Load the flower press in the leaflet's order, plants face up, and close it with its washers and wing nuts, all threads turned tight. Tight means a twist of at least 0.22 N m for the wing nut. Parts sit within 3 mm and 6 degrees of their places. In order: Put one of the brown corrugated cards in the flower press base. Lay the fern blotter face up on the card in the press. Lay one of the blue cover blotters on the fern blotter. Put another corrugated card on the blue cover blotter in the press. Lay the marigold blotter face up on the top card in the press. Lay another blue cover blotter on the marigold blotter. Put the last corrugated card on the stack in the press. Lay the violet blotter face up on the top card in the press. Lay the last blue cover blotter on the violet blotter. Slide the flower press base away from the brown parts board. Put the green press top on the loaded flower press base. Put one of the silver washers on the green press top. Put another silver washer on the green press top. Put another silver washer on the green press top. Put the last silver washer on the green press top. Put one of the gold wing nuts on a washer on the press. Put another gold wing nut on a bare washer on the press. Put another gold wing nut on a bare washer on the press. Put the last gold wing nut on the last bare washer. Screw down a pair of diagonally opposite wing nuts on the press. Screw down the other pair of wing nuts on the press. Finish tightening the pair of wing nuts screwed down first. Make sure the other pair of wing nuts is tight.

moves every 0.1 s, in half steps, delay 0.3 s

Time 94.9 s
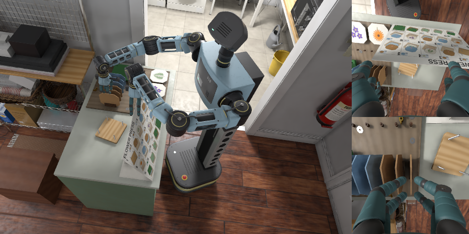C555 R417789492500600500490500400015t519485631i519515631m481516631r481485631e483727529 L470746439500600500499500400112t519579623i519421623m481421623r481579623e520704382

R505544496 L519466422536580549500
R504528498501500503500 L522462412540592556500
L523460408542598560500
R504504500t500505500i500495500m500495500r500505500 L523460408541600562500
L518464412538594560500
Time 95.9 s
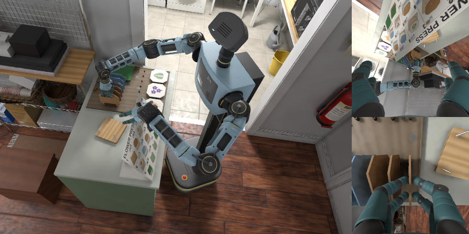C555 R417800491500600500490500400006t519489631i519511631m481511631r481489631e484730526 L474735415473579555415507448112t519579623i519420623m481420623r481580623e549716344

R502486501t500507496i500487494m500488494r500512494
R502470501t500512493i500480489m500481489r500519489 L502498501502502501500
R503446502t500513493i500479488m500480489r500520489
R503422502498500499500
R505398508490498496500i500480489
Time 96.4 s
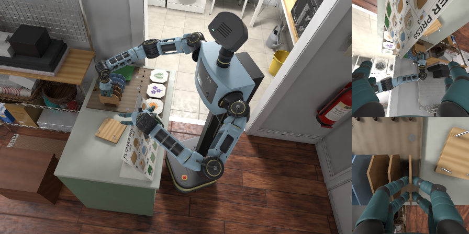C555 R416799491500600500490500400000t519493631i519508631m481508631r481493631e484730526 L475733411475571566406500465112t519579623i519421623m481420623r481580623e554719342

R506380513483496494500
R506362525470492491500
R506350535461488487500
R514344537453486484500
R528348534449484484500
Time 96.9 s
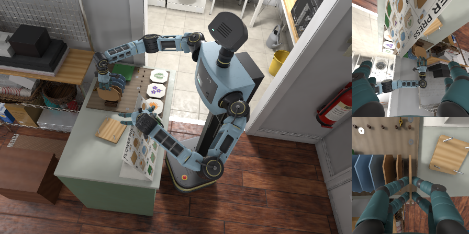C555 R417782492501600495492495400000t519493631i519508631m481508631r481493631e484725531 L475733411475570567406500465112t519579623i519421623m481420623r481580623e554719342

R558362525446484485500
R587378515445484486500
R616394507445484486500
R633406499446484487500
R634418483450484490500
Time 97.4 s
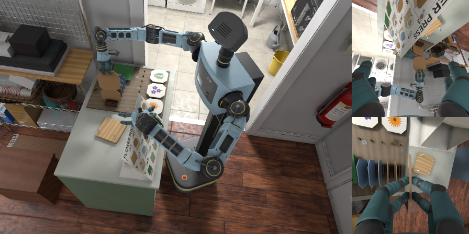C555 R422753497512593464499464407000t519493630i519508631m481508631r481493631e486717542 L474733411475570567406500465112t519579623i519421623m481420623r481580623e554719342

R624432465456486491500
R601450434467486493500
R578468407478488498500
R558482385486488500500
R549490375491488504500
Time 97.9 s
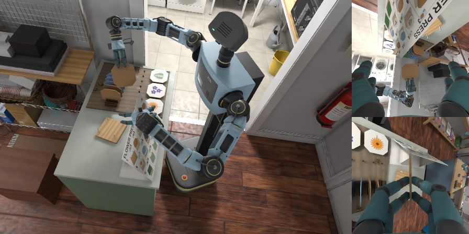C555 R445737494521576438504436423000t519493630i519508631m481508631r481493631e499716560 L475733411475571566406500465112t519579623i519421623m481420623r481580623e554719342

R543494369494490506500
R541496368495490508500
R542494366495492508500
R541496365495492508500
R541496365495492508500
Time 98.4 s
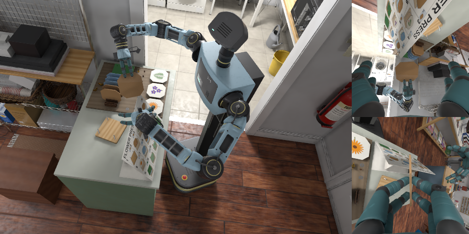C555 R456734472525571435511431429000t519493630i519508631m481508631r481493631e497719558 L474733411475571566406500465112t519579623i519421623m481420623r481580623e554719342

R538496365495490508500
R539496371495492508500
R535496380495492508500
R529496405496494507500
R521496433497496505500
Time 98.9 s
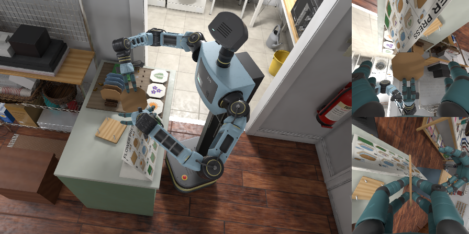C555 R463733446525571434519430431000t519493630i519508631m481508631r481493631e488724543 L474733411475571566406500465112t519579623i519421623m481420623r481580623e554719342

R515498462
R509498482
hold
hold
hold
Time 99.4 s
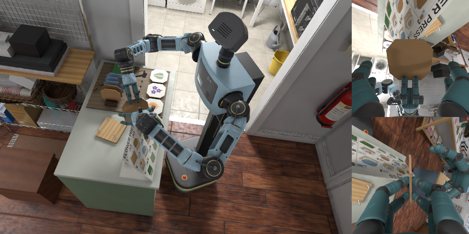C555 R467733430525571434524430433000t519493630i519508631m481508631r481493631e483725531 L475733410475570567406500465112t519579623i519421623m481420623r481580623e554719342

hold
hold
R502500501
R501500503 L502500504
hold
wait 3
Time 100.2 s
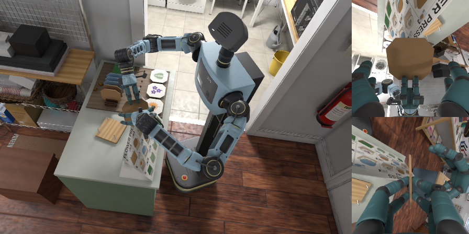C555 R468733430525571434524429433000t519493630i519508631m481508631r481493631e483725530 L475733411475570566406500465112t519579623i519421623m481420623r481580623e554719342

L500504507
L498512515501500498500
L493526526503500499500
L488538537
L486544541504500500500
L486542541
L489534536
